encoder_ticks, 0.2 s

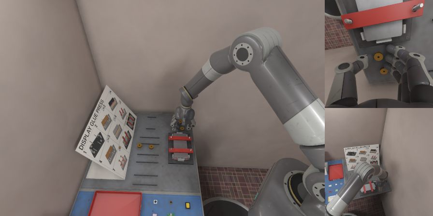R joints 12 53 -3 96 -6 35 -55, 610 -135 28, 0 -1 -100, 86 50 -1, 36, tips 0 -30 176, 30 29 178, 0 28 178, -30 28 178. Torso joints 842. Base. Camera 274 421 810, 49 -53 -70, -72 -70 3
2181,2656,2019,3143,1984,2449,1417,36,0,-30,176,30,29,178,0,28,178,-30,28,178,842,0,0,2048

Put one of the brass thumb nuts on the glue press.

2181,2660,2019,3142,1984,2445,1418,36,0,-30,176,30,29,178,0,28,178,-30,28,178,842,0,0,2048
